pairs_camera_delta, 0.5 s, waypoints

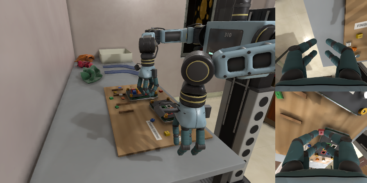R 51 7 768, 4 94 35, 77 -25 58, 11, tips 19 -13 131, 19 14 131, -19 7 130, -19 -6 130. L 131 149 443, 0 92 40, -5 -40 92, 22, tips 19 19 131, 19 -19 131, -19 -19 131, -19 19 131. Base. Camera 403, 0 -92 -39

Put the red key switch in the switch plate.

R: position x=+84 y=+33 z=-55 rotation rx=-0.4 ry=-51.6 rz=-22.4 grip=-11 thumb thumb_x=+0 thumb_y=+3 thumb_z=-2 index index_x=+0 index_y=-6 index_z=-2 middle middle_x=+0 middle_y=-4 middle_z=-2 ring ring_x=+0 ring_y=+4 ring_z=-2 | L: position x=+0 y=+0 z=+0 thumb thumb_x=+0 thumb_y=+0 thumb_z=+0 index index_x=+0 index_y=-1 index_z=+0 middle middle_x=+0 middle_y=+0 middle_z=+0 ring ring_x=+0 ring_y=+0 ring_z=+0 | base forward=+0 left=+0 turn_left=+0.0
